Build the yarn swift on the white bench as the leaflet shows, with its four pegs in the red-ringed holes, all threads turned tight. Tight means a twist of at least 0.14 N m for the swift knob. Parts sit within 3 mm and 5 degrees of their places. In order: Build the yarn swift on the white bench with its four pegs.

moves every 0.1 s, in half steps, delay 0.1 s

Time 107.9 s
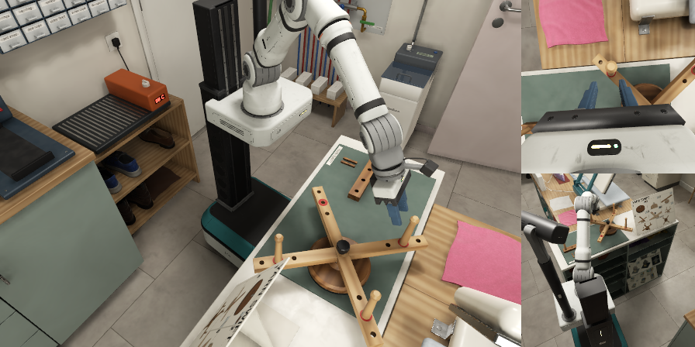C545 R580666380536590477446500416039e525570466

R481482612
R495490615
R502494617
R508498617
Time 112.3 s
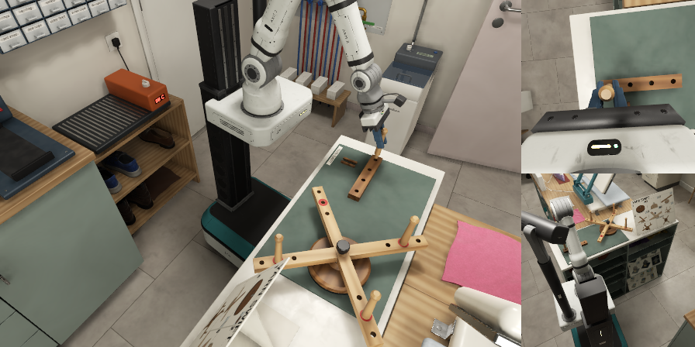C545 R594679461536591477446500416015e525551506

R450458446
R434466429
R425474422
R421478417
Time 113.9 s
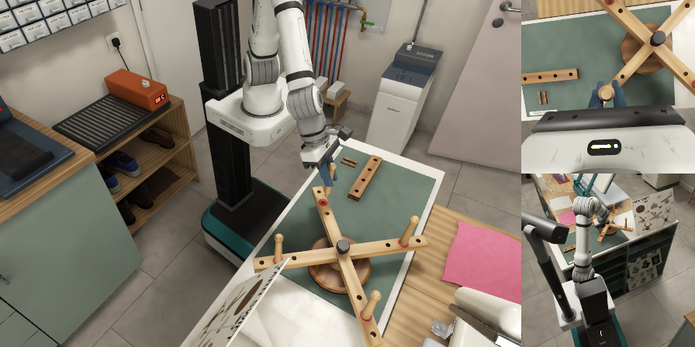C545 R543666405535591477445500417015e506553487

R499512496
R500508500
hold
R500502500
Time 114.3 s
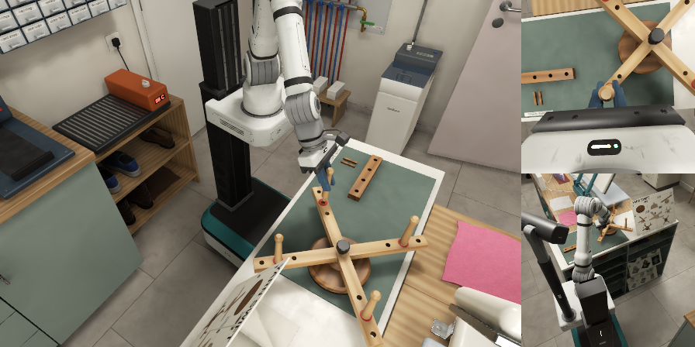C545 R542668404535591477445500417015e506554486

hold
hold
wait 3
R497504503
R495508504
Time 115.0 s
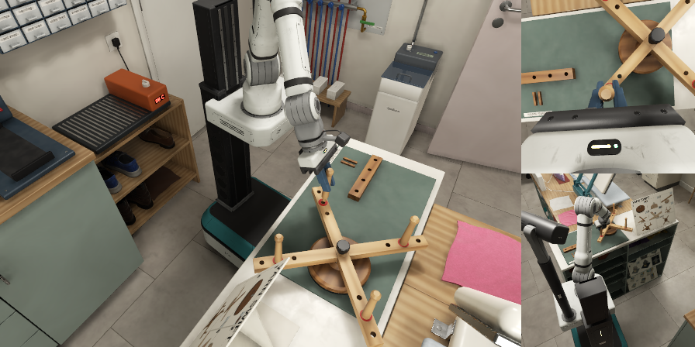C545 R542669404535591477445500417015e506554486

R496510501
R498510501
R500510500
R501510502
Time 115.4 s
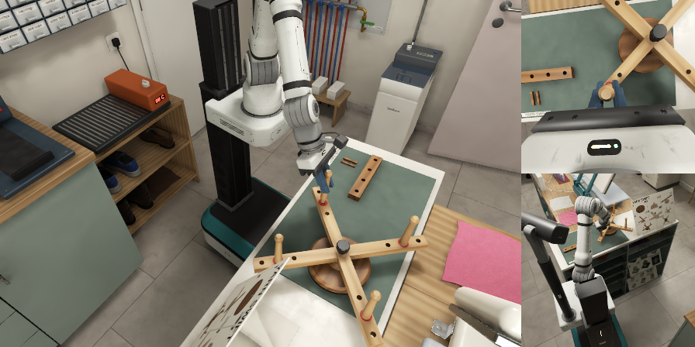C545 R541671404535591477445500417015e506555485

R501510502
R500508500
R500508500
R500510500
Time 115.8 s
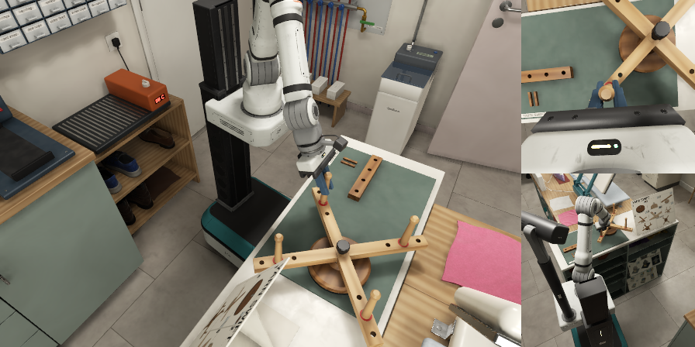C545 R542673404535591476445500417015e506555484

R500510500
R500510500
R498508501
R498506501
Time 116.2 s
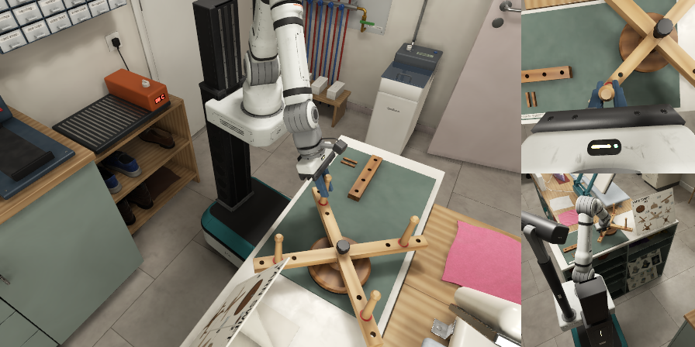C545 R542675404535591477445500417015e507556482

R500502500
hold
hold
R500500500500500500524
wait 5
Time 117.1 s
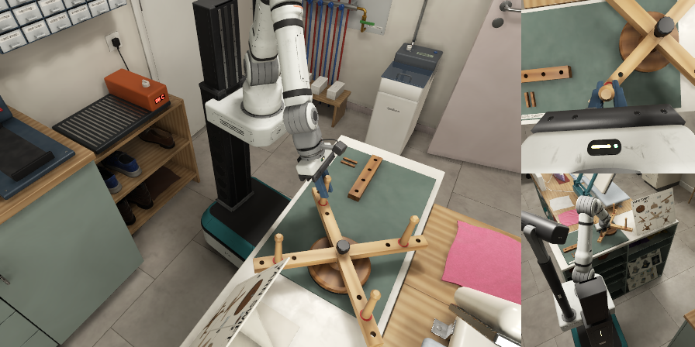C545 R542676404535591477445500417015e507556482

hold
hold
hold
hold
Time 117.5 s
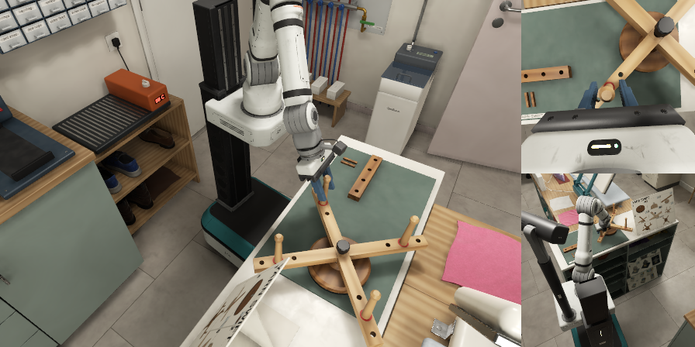C545 R542676404535591477445500417039e507556482

R500498500
R495480504
R490456506
R480440514
R469434520498500501531
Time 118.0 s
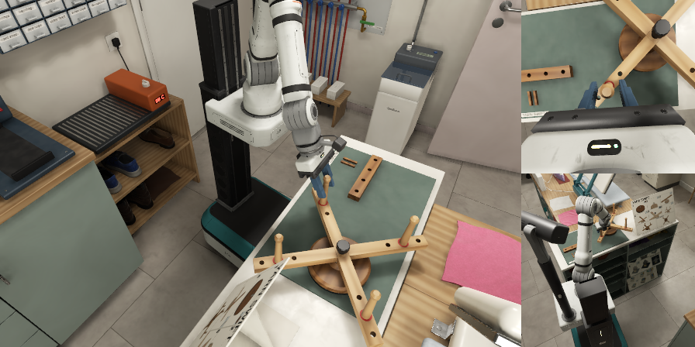C545 R541671405535591477445500417039e506554485

R463428527
R461422528
R466428524
R477440517
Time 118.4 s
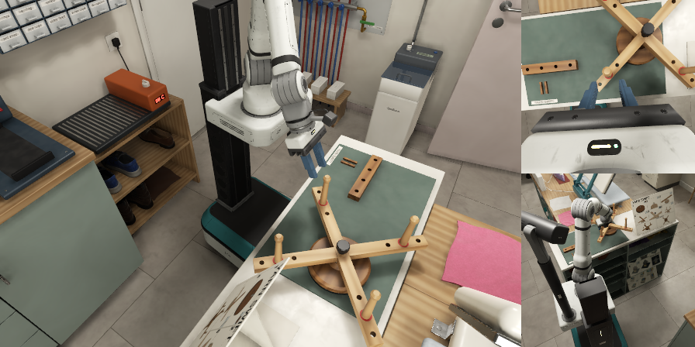C545 R533656410535590476445499417039e501549499

R487458511
R492472507
R494484502
R496492500
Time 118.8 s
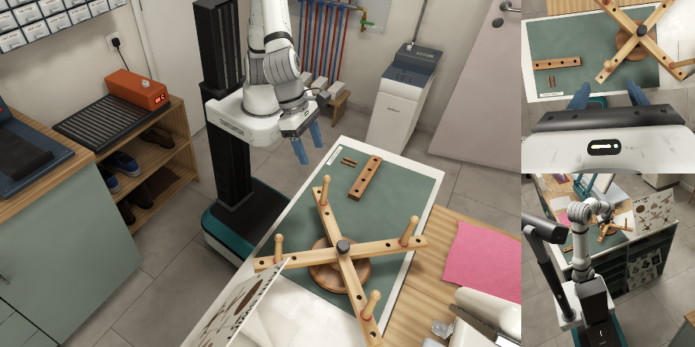C545 R529646413535591476445499417070e499547507

hold
hold
hold
hold
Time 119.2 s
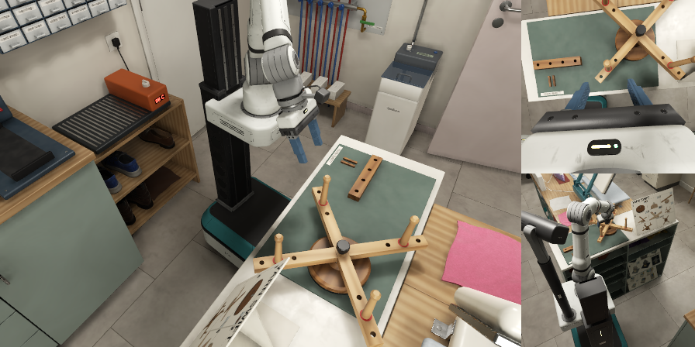C545 R529646412535591476445499417070e499547507

hold
hold
hold
hold
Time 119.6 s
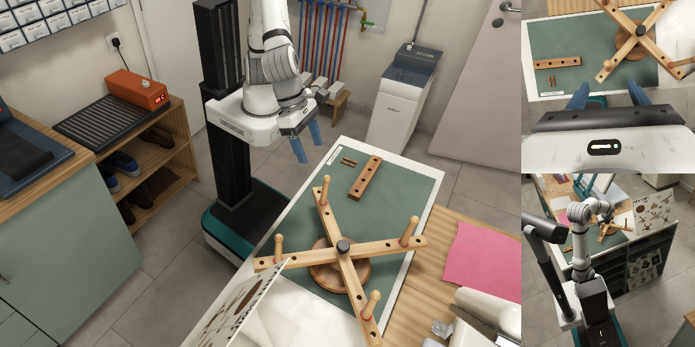C545 R529646412535591476445499417070e499547507

hold
hold
hold
hold
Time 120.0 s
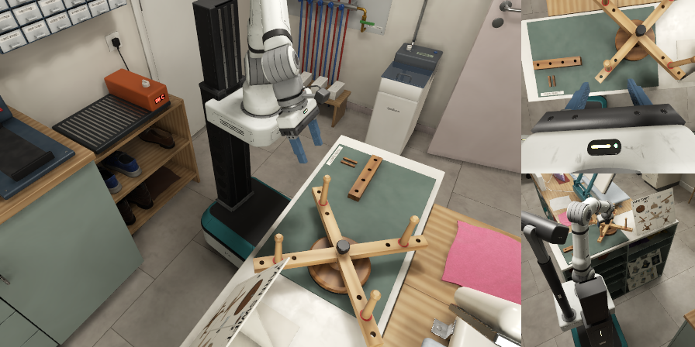C545 R529646412535591476445499417070e499547507

done
